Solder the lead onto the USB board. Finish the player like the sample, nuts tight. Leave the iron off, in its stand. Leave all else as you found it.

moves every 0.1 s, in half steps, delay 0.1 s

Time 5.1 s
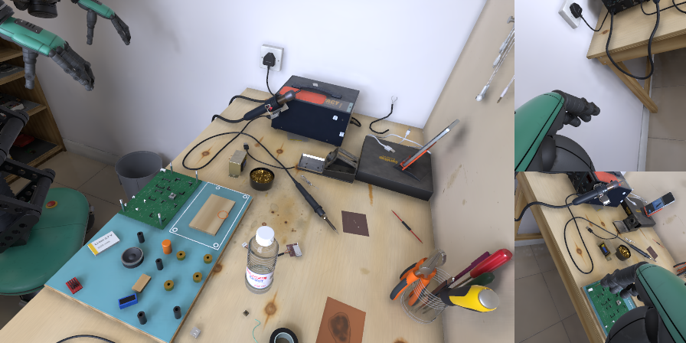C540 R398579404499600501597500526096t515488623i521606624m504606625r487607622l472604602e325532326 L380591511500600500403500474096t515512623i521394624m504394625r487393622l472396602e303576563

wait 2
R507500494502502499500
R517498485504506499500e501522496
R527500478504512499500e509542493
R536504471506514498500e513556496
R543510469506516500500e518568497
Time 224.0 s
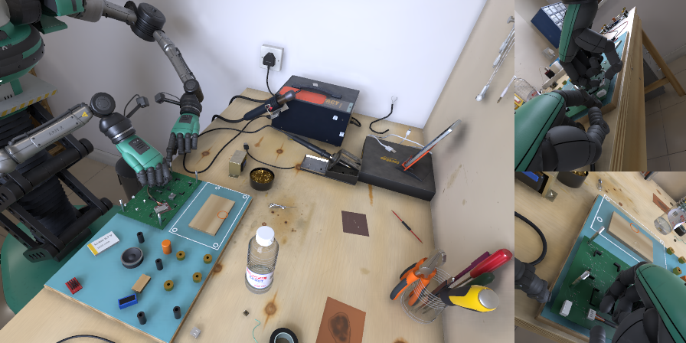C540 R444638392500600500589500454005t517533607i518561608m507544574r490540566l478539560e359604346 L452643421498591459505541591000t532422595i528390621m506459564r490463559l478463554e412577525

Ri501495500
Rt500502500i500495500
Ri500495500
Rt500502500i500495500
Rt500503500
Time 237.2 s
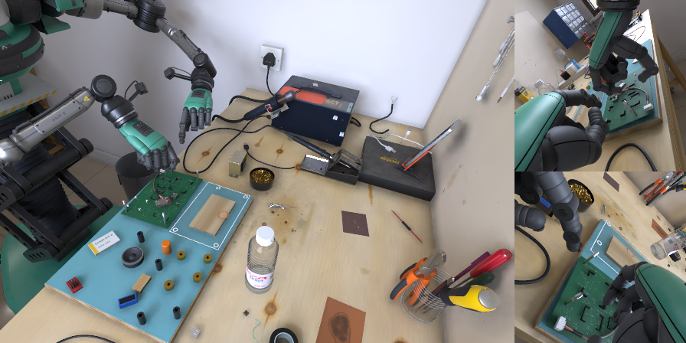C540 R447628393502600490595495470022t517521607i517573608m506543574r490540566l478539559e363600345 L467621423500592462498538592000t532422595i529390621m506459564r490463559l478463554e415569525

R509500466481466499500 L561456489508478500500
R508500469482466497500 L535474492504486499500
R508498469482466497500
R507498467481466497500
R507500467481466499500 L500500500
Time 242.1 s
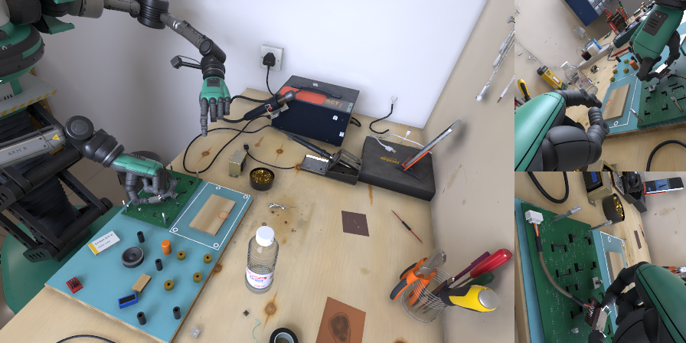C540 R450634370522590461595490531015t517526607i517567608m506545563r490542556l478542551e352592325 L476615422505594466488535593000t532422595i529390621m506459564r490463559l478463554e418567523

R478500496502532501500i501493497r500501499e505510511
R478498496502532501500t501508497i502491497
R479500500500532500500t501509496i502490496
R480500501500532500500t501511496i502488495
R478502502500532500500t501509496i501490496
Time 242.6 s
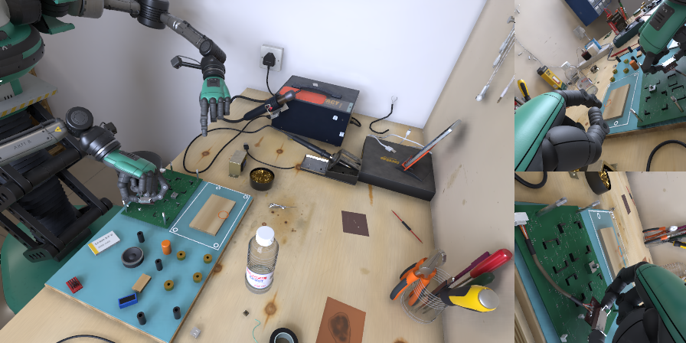C540 R444634369510590459599490503015t517527606i518567608m506545562r490543556l478542551e353596329 L476615422505594466488535593000t532422595i529390621m506459564r490463559l478463554e418567523

R478500502500532500500t501511496i502489496
R478502502498532501500t501512495i502488495
R478504502498530501500t501513495i502487495
R482506501498524501500
R488508501500516500500t501511496i502489496
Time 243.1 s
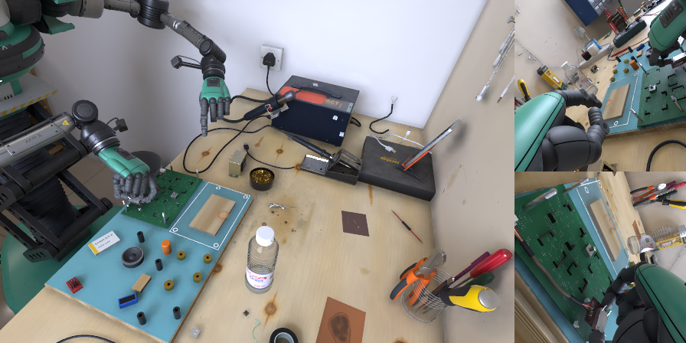C540 R438635370499590457597490477014t517527606i517567607m506545562r490543556l478542551e355600334 L476615422505594466488535593000t532422595i529390621m506459564r490463559l478463554e418567523

R494506500500510500500t501506498i501493498
Rt501505498i501494498
hold
hold
R502500499506494498500i501494498
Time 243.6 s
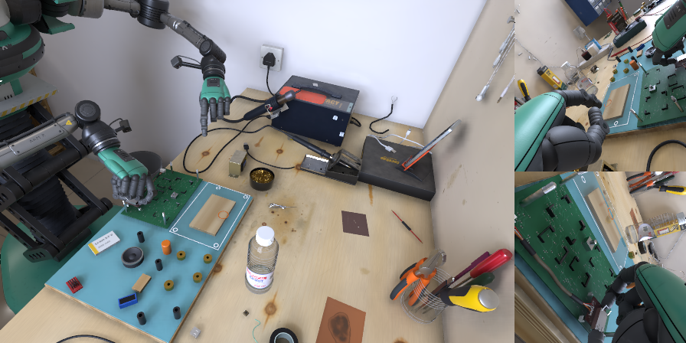C540 R437636369497590457596490473015t518526606i517567608m506545562r490543556l478542551e355600335 L476615422505594466488535593000t532422595i529390621m506459564r490463559l478463554e418567523

R502500499511490495500
R499500498511492495500
R500502500506496498500
R500504500
R501506502
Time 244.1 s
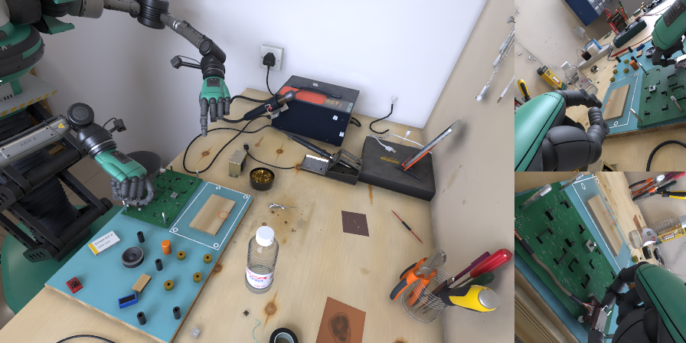C540 R438636369501593463597490477015t518526606i517567607m506545562r490543556l478542551e352600333 L476615422505594466488535593000t532422595i529390621m506459564r490463559l478463554e418567523

hold
R500506500
hold
hold
hold
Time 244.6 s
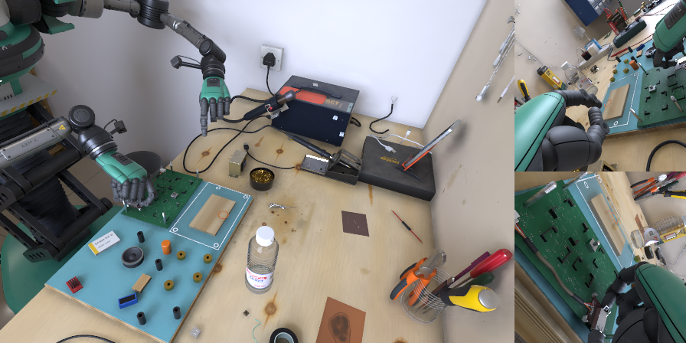C540 R438637370501593463597490477015t518526606i517567607m506545562r490543556l478542551e352601333 L476615422505594466488535593000t532422595i529390621m506459564r490463559l478463554e418567523

R500500500
R500502500
hold
R500502500
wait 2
Rt499503499i500497499
Rt500500501i500499500
Rt500499500i500501500
Rt500498500i500501500
Rt500497500i500502500
Rt500497500i500503500
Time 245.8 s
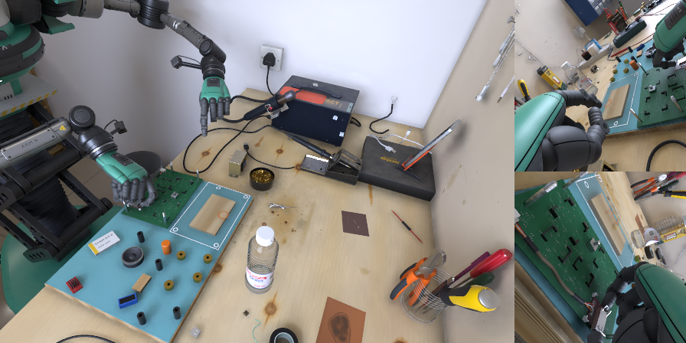C540 R438638370501593463597490477017t518524607i517569607m506545562r490543556l478542551e352601333 L476615422505594466488535593000t532422595i529390621m506459564r490463559l478463554e418567523

Rt499497499i499504500
hold
Rm500500501r500500501l500500501
Rm500499505r500500503l500499504
Rt500500501m500498507r500499504l500499503
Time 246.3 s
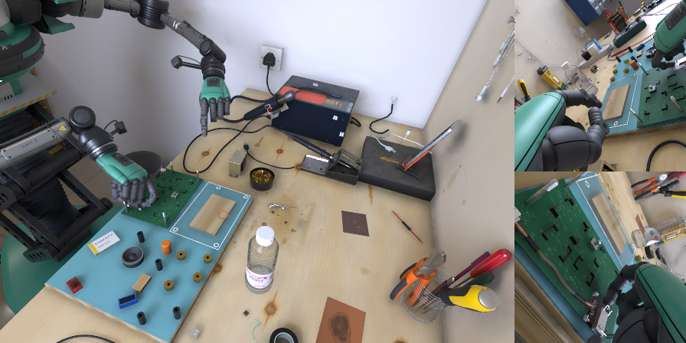C540 R438638370501593463597490477023t517521606i517573607m506545563r490543556l478542551e352601333 L476615422505594466488535593000t532422595i529390621m506459564r490463559l478463554e418567523

Rm500498508r500498506l501498505
Rm500500506r500499504l500500503
Rm500501504r500501504l500500503
Rm500501503r500500502l500500502
R498484501t499500500r500500502
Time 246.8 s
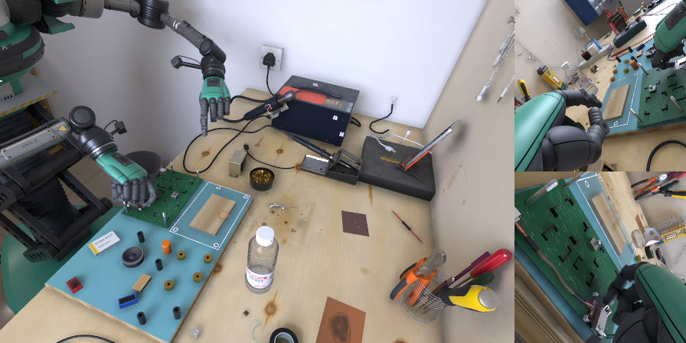C540 R438638370501593463597490477022t517521607i517573607m506544573r490542563l478540557e352601333 L476615422505594466488535593000t532422595i529390621m506459564r490463559l478463554e418567523

R498458501e510486491
R499440498500496500500t499496500i499504500r500499501l501500501
R498438494500488500500r500499501
R494454487499478502500r500499501
R493476481499468502500l500499501
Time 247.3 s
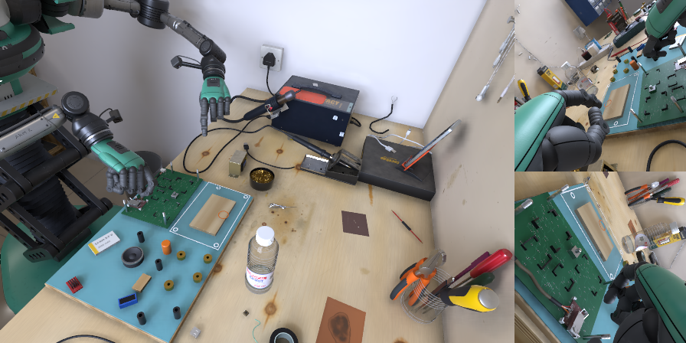C540 R438627369503593463598490483027t516518607i516576607m506544574r490540565l479540559e352596329 L476615422505594466488535593000t532422595i529390621m506459564r490463559l478463554e418567523

R492492477499462504500
R492498477499460504500
R492498477499460502500
R492498477499460502500
R491498475499460504500
